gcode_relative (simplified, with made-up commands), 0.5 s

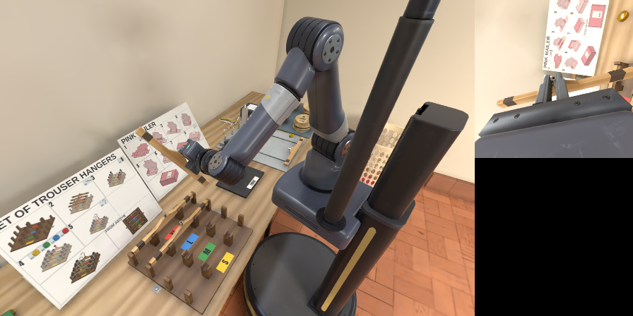R 356 387 336, 94 -9 -33, -33 -51 -80, 11. Base. Camera -173 708 776, 55 -58 -60, -71 -71 4

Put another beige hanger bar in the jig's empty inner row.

G91 G1 X-73.9 Y21.1 Z-73.4 A-29.7 B2.2 C20.7 S0.4
